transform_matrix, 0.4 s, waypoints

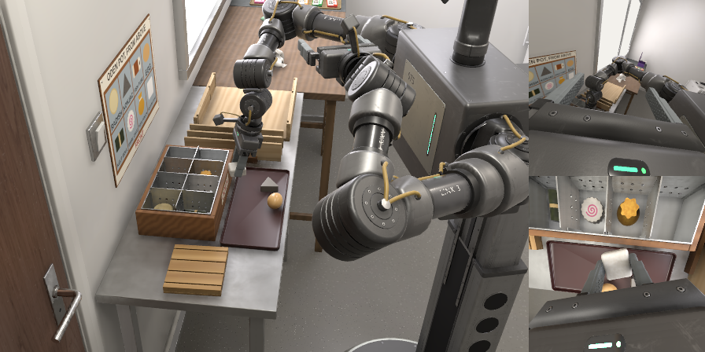R 484 -331 117, 26 1 -97, 5 -100 0, 43. L 322 -52 596, 9 -99 -7, -100 -9 -2, 110. Base. Camera 633 1022 1068, -13 -80 -58, -99 16 1
right matrix: 0.965 0.046 0.259 0.484 0.045 -0.999 0.010 -0.331 0.259 0.002 -0.966 0.117; gripper: 0.043
left matrix: -0.009 -0.996 0.092 0.322 -0.071 -0.091 -0.993 -0.052 0.997 -0.016 -0.070 0.596; gripper: 0.110
base: 0.000 0.000 0.000

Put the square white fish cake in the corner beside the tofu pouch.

right matrix: 0.876 0.421 0.237 0.500 0.406 -0.907 0.109 -0.357 0.261 0.000 -0.965 0.138
left matrix: -0.010 -0.996 0.092 0.322 -0.071 -0.091 -0.993 -0.052 0.997 -0.016 -0.070 0.596
